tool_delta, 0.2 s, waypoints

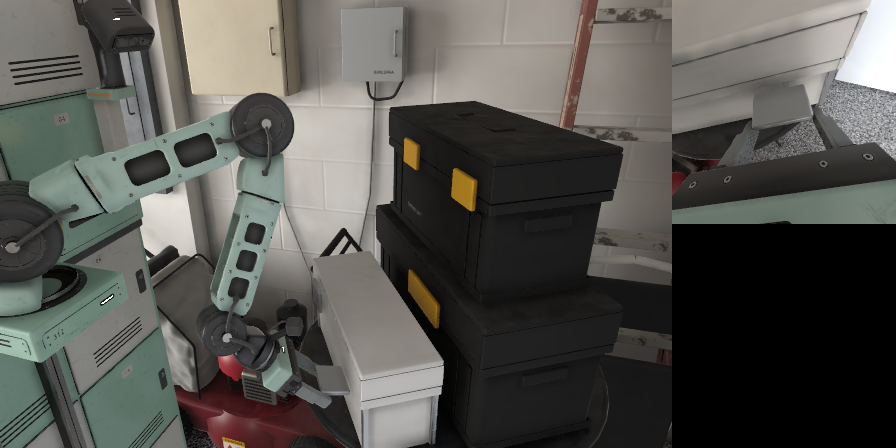R -52 630 697, 70 70 16, 22 0 -97, 75. Camera 1523, -1 40 92, 100 3 0

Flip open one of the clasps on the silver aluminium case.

R496500504500498500490
